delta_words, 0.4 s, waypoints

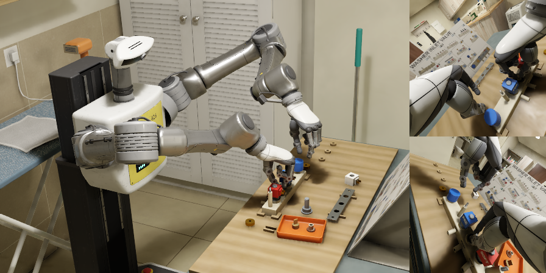R 172 886 1561, 6 100 1, 99 -6 11, 0, tips 17 39 133, 18 58 135, 7 48 68, -11 46 60. L 253 833 1659, 2 100 -3, -60 4 80, 13, tips 15 -30 135, 17 -71 136, 7 -47 80, -11 -43 71. Base. Camera 954, -2 42 91, 100 6 0

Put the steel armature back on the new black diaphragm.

R up 1 near 1t500499500i499501500m500499500r500500500 L right 42 down 10 near 4 open 20t497515500i499485500m500500500r500500500 B500500500
